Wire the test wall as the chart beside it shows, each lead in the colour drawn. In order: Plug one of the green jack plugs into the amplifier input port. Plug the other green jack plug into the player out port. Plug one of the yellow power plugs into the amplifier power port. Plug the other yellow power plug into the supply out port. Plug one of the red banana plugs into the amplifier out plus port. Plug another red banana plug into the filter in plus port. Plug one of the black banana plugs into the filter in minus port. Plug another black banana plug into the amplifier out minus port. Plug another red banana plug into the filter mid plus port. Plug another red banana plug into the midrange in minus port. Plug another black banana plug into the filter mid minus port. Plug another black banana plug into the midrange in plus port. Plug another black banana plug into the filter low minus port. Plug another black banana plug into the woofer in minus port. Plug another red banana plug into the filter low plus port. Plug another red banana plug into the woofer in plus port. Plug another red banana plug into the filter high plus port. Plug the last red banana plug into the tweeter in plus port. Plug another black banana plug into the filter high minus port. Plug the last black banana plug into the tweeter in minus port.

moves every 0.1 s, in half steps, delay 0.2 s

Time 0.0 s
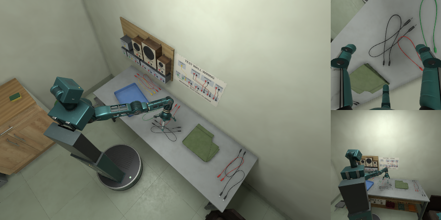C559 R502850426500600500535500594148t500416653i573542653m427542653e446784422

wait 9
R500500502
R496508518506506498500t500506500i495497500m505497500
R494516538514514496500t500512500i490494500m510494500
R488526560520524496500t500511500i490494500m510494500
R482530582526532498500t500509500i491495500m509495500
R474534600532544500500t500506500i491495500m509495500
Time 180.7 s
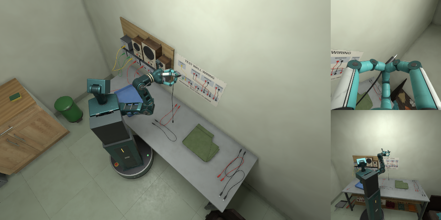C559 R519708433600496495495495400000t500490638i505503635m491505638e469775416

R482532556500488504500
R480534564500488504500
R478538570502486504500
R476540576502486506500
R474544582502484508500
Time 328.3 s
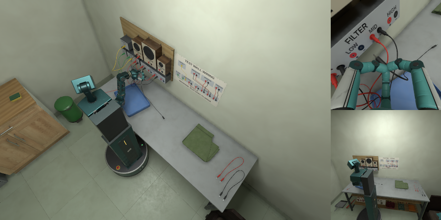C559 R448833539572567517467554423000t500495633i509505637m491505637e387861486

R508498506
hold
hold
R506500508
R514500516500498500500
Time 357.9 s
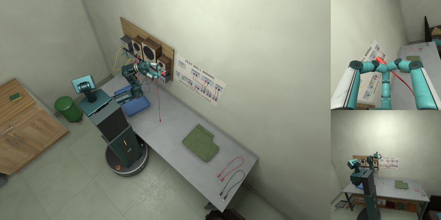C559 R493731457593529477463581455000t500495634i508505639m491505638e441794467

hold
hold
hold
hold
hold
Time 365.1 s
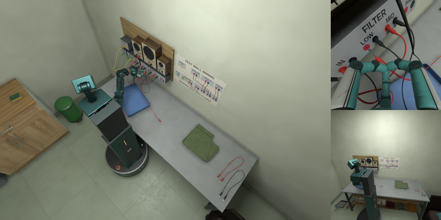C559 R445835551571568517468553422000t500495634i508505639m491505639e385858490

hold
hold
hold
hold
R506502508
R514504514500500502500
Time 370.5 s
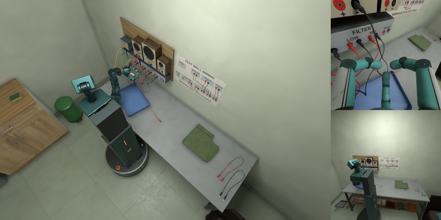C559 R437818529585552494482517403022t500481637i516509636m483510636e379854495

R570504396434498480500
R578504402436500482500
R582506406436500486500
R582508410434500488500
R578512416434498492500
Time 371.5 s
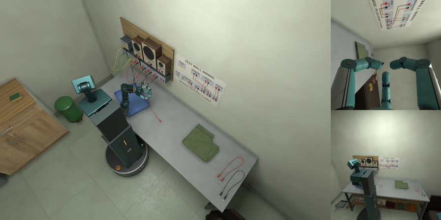C559 R471821479596500471483418445022t500481637i516509636m483510636e397868469

R530534468436484510500
R526538472436482512500
R522540476436480516500
R518542478438478518500
R512546482440476520500
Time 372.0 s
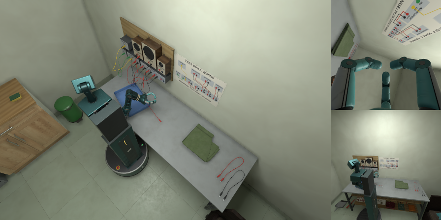C559 R480829469599494488494400500022t500481637i516509636m483510636e398873458

R508544486446476520500
R504526492466486514500
hold
hold
hold
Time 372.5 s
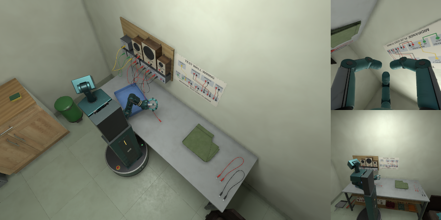C559 R484840465599508507504412547022t500481637i516509636m483510636e397876452

R500500500
R502504498496496502500
R504522496476484510500
R506540492456474518500
R504548492446470522500
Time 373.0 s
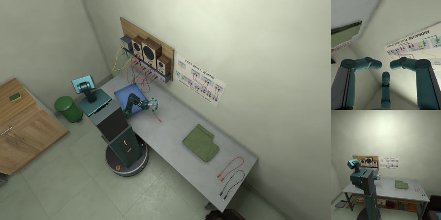C559 R484840465599509508504413548022t500481637i516509636m483510636e397876452

R500548492444470524500
R498550496444468526500
R498552500444470528500
R496550502446470530500
R494550504446470530500
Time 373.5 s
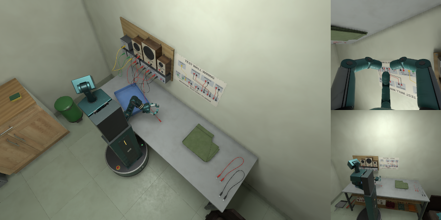C559 R484853464590536523501445583022t500481637i516509636m483510636e397876448

R494552506446472530500
R494552508446474532500
R492548510444474532500
R490546510444474532500
R490544508444476532500
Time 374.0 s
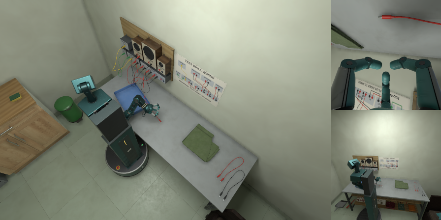C559 R482868465570569518485489598022t500481637i516509636m483510636e400874451

R490540508444476530500
R488536508444476530500
R490534506446478530500
R496538500450480526500
R502544496458484520500
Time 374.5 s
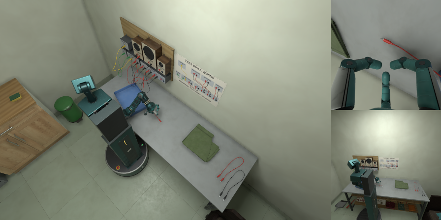C559 R479880467545588489460531586022t500481637i516509636m483510636e401872458

R508546488476490510500
R512542486492496504500
R510526490500500500500
R504508496
hold
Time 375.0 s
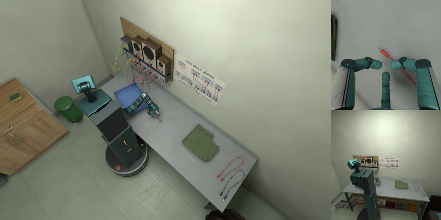C559 R480891464534588466445548568022t500481637i516509636m483510636e401872459

hold
R504512498496502500500
R508526494494502500500
R512534494490504500500
R512538492490504500500
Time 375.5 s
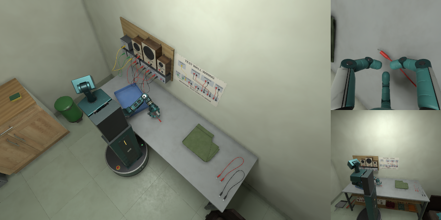C559 R481894463534587465446549568022t500481637i516509636m483510636e401872459

R512536492492502500500
R512532488496502500500
R510524490
R508518492
R504512494
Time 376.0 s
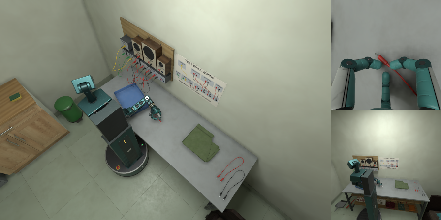C559 R484903461533585458448553566022t500481637i516509636m483510636e402871459

R502508496
hold
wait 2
R500502500t500505499i496498500m504498500
R500502498
R500502498t500505500i496498500m504498500
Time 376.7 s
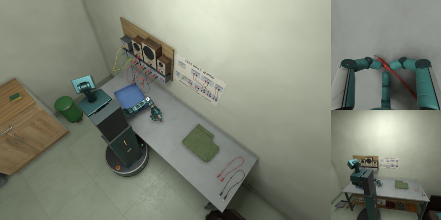C559 R485905460533585458448553567022t500481637i516509636m483510636e402871458

R500504500t500504500i496498500m504498500
R500504500t500504500i496498500m504498500
R500504500t500499500i496498500m504498500
Ri496498500m504498500
Rt500503499i495497497m504498497
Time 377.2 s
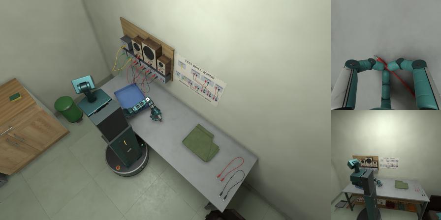C559 R485905460533585458448553567009t500487636i511506636m489507636e402871458

Rt500504498i496497496m504498496
Rt500504498i495497495m505497495
hold
Ri494497495m506497495
R500500500t500502500i493496494m507496495
R500484500i492496494m508496494
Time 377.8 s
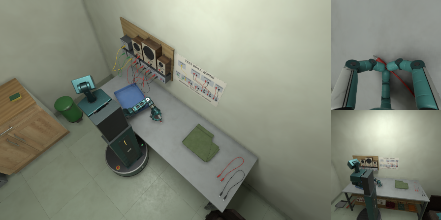C559 R485906460533585458448553567006t500489634i510506637m490506637e402871458

R500460500t500502500i491496493m508496493
R498432502504498500500i491495492m509496493
R496414506510492502500t500505498i491495493m509495493
R492404516522478504500t500504498i490494493m510494493
R488402528532464502500t500504498i489494492m511494492
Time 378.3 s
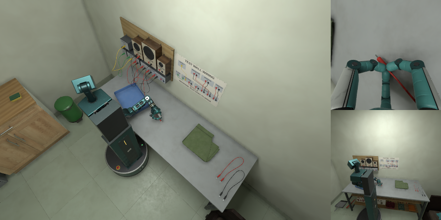C559 R485898460533585460447552567003t500492634i509505636m491505636e403870458

R480400542530454498500t500504498i488493491m512493491
R474396552524450492500t500505497i487493490
R470394560518456488500i487492489m513492489
R468398564512464486500t500506496i486492488
R466402570510470486500t500506496i485491488m515492488
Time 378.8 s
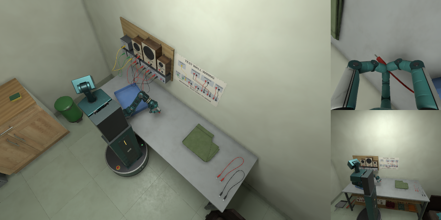C559 R481871470541591492426538556001t500494633i509505637m491505636e403871457

R464404572510474488500t500507496i485491487m515491487
R462404570510474490500i484491486m516491486
R462404568512474492500t500508495i483490485m517490486
R460404566516470490500
R460402562516468488500t500509494i482489484m518490484
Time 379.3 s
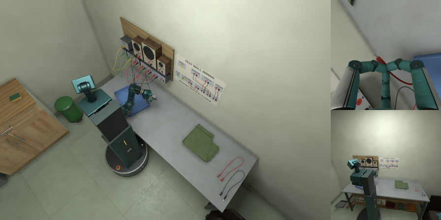C559 R472845488551585514418543537001t500494633i509505637m491505637e407863468

R458402562516466486500t500510493i481489483m519489483
R456404564514464484500i480489482m519489482
R454410568512464480500t500511492i480488481m520488481
R450414572512464480500i479488480m521488480
R446420576512466480500t500512491i478487479
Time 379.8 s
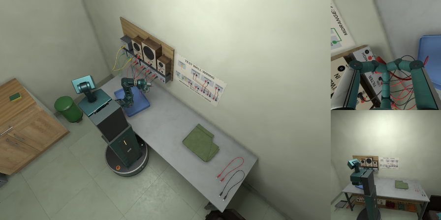C559 R461819506552575541415549518000t500495634i509505637m491505637e411850482

R442428580512466480500i478487478m522487478
R438438586512462484500t500513490
R440452586508458488500t500513489i477486476m523487476
R454488574500454500500i476486476m524486476
R474526562492450512500t500514488i476486475m524486475
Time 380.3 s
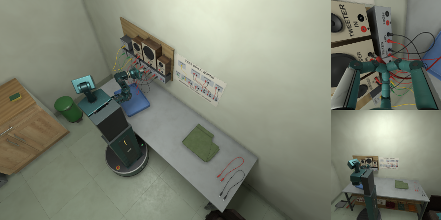C559 R446798528547561564423563497000t500495634i509505638m491505637e407840493

R512546546488460518500i475486474
R542548538488472520500m525486474
R548532534494486514500
R540514532
R522504520
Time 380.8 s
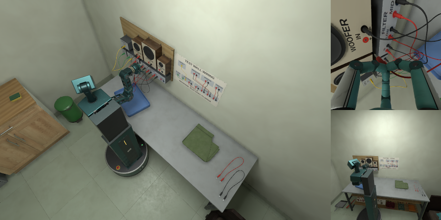C559 R442803544516568572424555465000t500495634i509505638m491505637e413839489

R508500506500500500500
hold
hold
R500502500
Rt500515487
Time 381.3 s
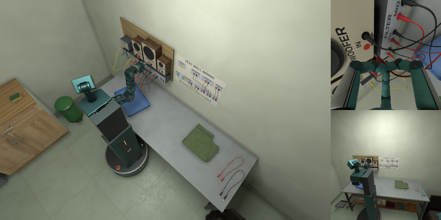C559 R447804549513569572424553463000t500495634i508505638m491505637e415838488

hold
R500500500i475485473
R500500500
hold
hold
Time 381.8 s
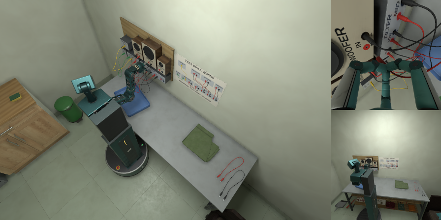C559 R447805549513568572424553463000t500495634i508505638m491505638e414838488

R506500508
R514500514502500498500
R518500518
R518500516502502498500
R516500514
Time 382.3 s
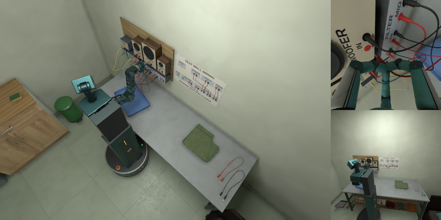C559 R448805550513568572424554463000t500495634i508505638m491505638e415838488

R512500514
R510498512
R508498510
R508500508
R508500506
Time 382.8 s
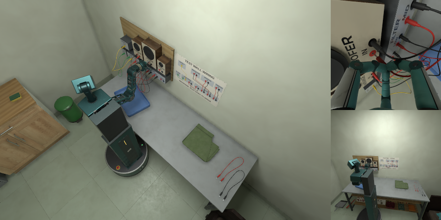C559 R452805554514568572424554464000t500495634i508505638m491505638e415837489

hold
hold
hold
R508500508
R512502514
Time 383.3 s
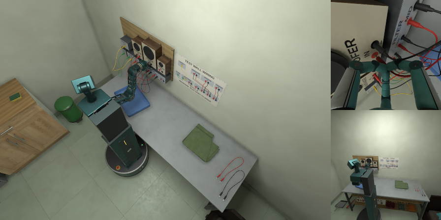C559 R454805556514567572424555464000t500495634i508505638m491505638e415836489

R514502516
R514502516
R516502516
R518504518
R518506518
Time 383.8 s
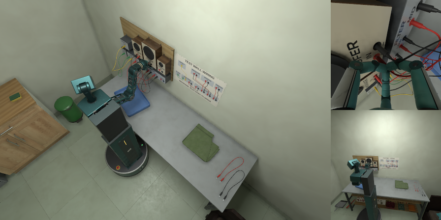C559 R455804557514567572424554464000t500495634i509505638m491505638e415835489

hold
hold
R506504508
R502502502
R498502500
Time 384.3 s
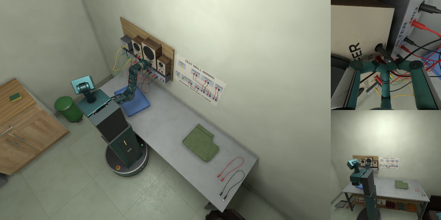C559 R456804558514567572424555464000t500495634i509505638m491505638e415835489

R496502496
hold
hold
hold
Rm525485473
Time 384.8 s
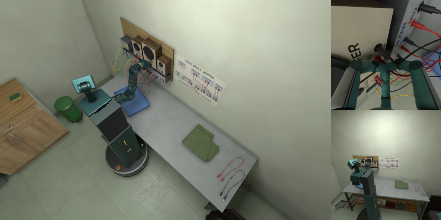C559 R456805558515567573424555465000t500495634i509505638m491505638e415836489

R498500498t500512490i477487477m522487477
Rt500501496i489494488m510494488
R500498498t500490502i503502497m497502497
R498494494t500486503i508505498m492505498
R496484482i509505500m491505500
R494472470i509505501
R494456450t500498500m498501501
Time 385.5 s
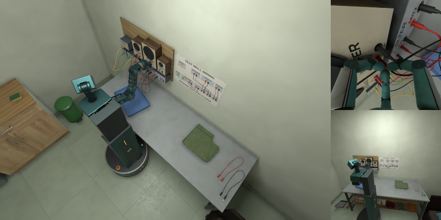C559 R455804557515567572424555464013t500484636i512507635m487507635e415835489

R498448430496502502500
R524466414480514510500i499499500
R554496406466526518500
R568534410460530522500i497499500
R566562418460532522500t500501500
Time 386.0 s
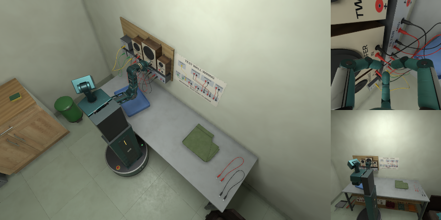C559 R458795540516574565419548466023t500480637i518511636m483510637e422827487

R560582428462530520500
R552594434464528518500
R548598434464526518500
R546596432464526518500
R546594426464528520500
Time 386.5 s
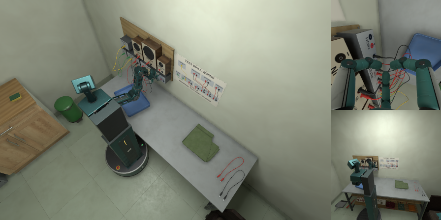C559 R474815518513594532405521478021t500481636i516509636m483510637e429824481

R542592422464528522500
R536590416464528526500
R530588412466530526500
R524586410466532526500
R516586408466532526500
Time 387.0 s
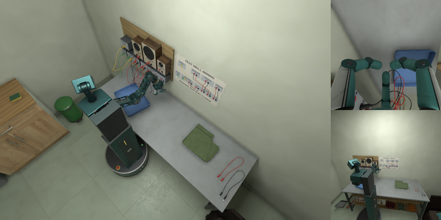C559 R485840497495600498400495500021t500481636i516509636m483510637e431829475

R510584404466532526500
R508582402468532526500
R504576406472528524500
R500566416474524520500
R498552434480518516500
